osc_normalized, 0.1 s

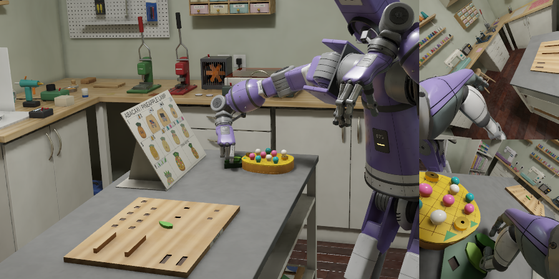R 104 -636 880, -1 1 -100, 57 82 0, 16, tips 17 25 106, 18 67 108, 6 45 63, -10 43 57. L 427 235 1252, 0 0 -100, -100 0 0, 96, tips 15 12 123, 21 -106 124, 4 -106 125, -13 -107 122. Base. Camera 1466 1119 1569, -57 -78 -26, -80 60 -4

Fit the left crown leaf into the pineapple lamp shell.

[0.000, 0.000, 0.029, 0.000, 0.000, 0.000, 0.60, -0.004, -0.010, 0.002, -0.003, 0.015, -0.002, 0.000, -0.003, 0.013, 0.000, -0.003, 0.007, 0.000, 0.000, 0.000, 0.000, 0.000, 0.000, -1.00, 0.000, 0.000, 0.000, 0.000, 0.000, 0.000, 0.000, 0.000, 0.000, 0.000, 0.000, 0.000, 0.000, 0.000, 0.000]
